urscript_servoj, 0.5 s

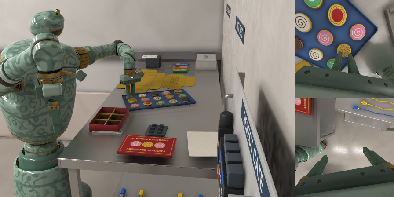R joints 128 31 -87 25 147 -150 10, 641 -437 269, 0 1 -100, 71 -70 -1, 110. L joints 95 88 -79 137 -125 109 -11, 373 352 46, 0 -1 -100, -42 -91 1, 18. Torso joints 181. Base. Camera 1315 -1041 651, -48 80 -35, 86 50 -3
servoj([2.2425, 0.5473, -1.5131, 0.4405, 2.5618, -2.6172, 0.1702]) # right
rq_move(0) # right
servoj([1.6577, 1.5339, -1.3810, 2.3897, -2.1848, 1.8958, -0.1851]) # left
rq_move(214) # left
set_torso([0.181])
set_base([0.000, 0.000, 0.0000])

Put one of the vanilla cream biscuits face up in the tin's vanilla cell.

servoj([2.2422, 0.5452, -1.5128, 0.4367, 2.5599, -2.6166, 0.1679]) # right
servoj([1.6381, 1.5214, -1.3942, 2.3712, -2.1970, 1.8679, -0.1792]) # left
rq_move(128) # left
set_base([0.000, 0.000, 0.0001])
